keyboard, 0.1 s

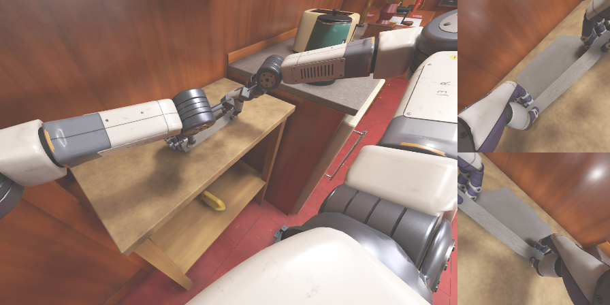R 18 388 544, -3 100 3, -80 -5 60, 1, tips 17 55 120, 21 73 125, 4 70 124, -12 67 121, -28 72 110. L -127 387 396, -2 100 4, 62 5 -78, 0, tips 17 -49 118, 16 -62 125, 4 -61 125, -13 -57 122, -28 -57 109. Base. Camera 946, 0 73 69, 100 0 0

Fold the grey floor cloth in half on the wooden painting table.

R> x1 ring 0 -3 0
